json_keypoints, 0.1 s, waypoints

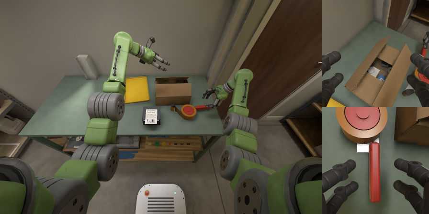R 637 -324 966, 9 44 -89, 97 16 18, 54, tips 19 -35 147, 18 35 147, -18 36 146, -18 -35 146. L 763 -1 1191, 43 -66 -62, -84 -54 0, 100, tips 18 58 146, 18 -58 147, -18 -58 147, -18 58 147. Base. Head 0 52. Camera 111 -1 1587, 61 0 -79, 0 -100 0
{"right": {"points": [626.5, -377.5, 1072.7, 601.2, -330.1, 959.2, 673.3, -318.6, 972.2], "thumb": [18.6, -35.0, 146.7], "index": [18.4, 35.2, 146.6], "middle": [-18.4, 35.7, 146.5], "ring": [-18.4, -35.1, 146.3]}, "left": {"points": [711.8, 77.7, 1265.5, 712.9, -33.9, 1191.3, 813.3, 31.0, 1191.4], "thumb": [18.4, 57.7, 146.4], "index": [18.4, -57.8, 146.5], "middle": [-18.4, -57.9, 146.5], "ring": [-18.4, 58.2, 146.6]}, "base": [0.0, 0.0, 0.000], "head": [-0.001, 0.908]}

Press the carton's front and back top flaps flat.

{"right": {"points": [631.5, -347.7, 1007.8, 614.3, -297.7, 896.3, 670.3, -289.0, 906.5], "thumb": [18.6, -26.0, 146.8], "index": [18.4, 26.6, 146.6], "middle": [-18.4, 27.1, 146.5], "ring": [-18.4, -26.5, 146.4]}, "left": {"points": [711.9, 77.7, 1266.5, 711.9, -33.4, 1191.4, 813.2, 30.7, 1192.2], "thumb": [18.4, 57.9, 146.3], "index": [18.4, -58.1, 146.4], "middle": [-18.4, -57.7, 146.3], "ring": [-18.4, 58.4, 146.5]}, "base": [0.4, -0.2, 0.000], "head": [-0.004, 0.907]}
